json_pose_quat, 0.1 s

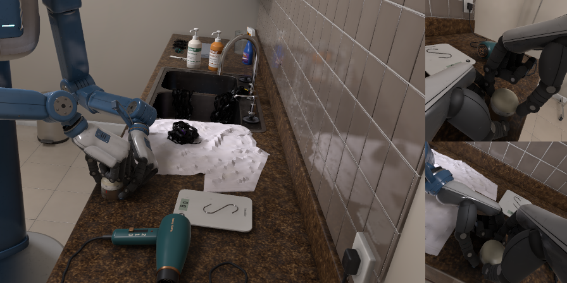R 587 146 59, -14 15 -98, 71 71 0, 35, tips 21 26 177, 22 104 178, 9 62 101, -14 57 90, -30 56 81. L 584 158 20, 6 -73 -68, -100 -7 -1, 32, tips 21 -31 176, 21 -107 178, 9 -62 91, -14 -59 82, -31 -59 74. Camera 1529 -447 721, -62 66 -43, 69 72 10
{"right": {"position": [0.587, 0.146, 0.059], "rotation": [0.094, -0.380, -0.919, -0.041], "gripper": 0.035, "thumb": [0.021, 0.026, 0.177], "index": [0.022, 0.104, 0.178], "middle": [0.009, 0.062, 0.101], "ring": [-0.014, 0.057, 0.090], "little": [-0.030, 0.056, 0.081]}, "left": {"position": [0.584, 0.158, 0.020], "rotation": [0.269, 0.670, -0.626, 0.295], "gripper": 0.032, "thumb": [0.021, -0.031, 0.176], "index": [0.021, -0.107, 0.178], "middle": [0.009, -0.062, 0.091], "ring": [-0.014, -0.059, 0.082], "little": [-0.031, -0.059, 0.074]}}

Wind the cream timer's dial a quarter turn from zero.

{"right": {"rotation": [0.094, -0.390, -0.915, -0.042], "gripper": 0.020, "thumb": [0.022, 0.046, 0.174], "index": [0.024, 0.085, 0.175], "middle": [0.009, 0.062, 0.097], "ring": [-0.014, 0.057, 0.086], "little": [-0.029, 0.057, 0.078]}, "left": {"position": [0.584, 0.158, 0.021], "rotation": [0.268, 0.670, -0.626, 0.295], "gripper": 0.017, "thumb": [0.023, -0.048, 0.173], "index": [0.023, -0.088, 0.175], "middle": [0.009, -0.064, 0.090], "ring": [-0.015, -0.060, 0.080], "little": [-0.030, -0.059, 0.073]}}
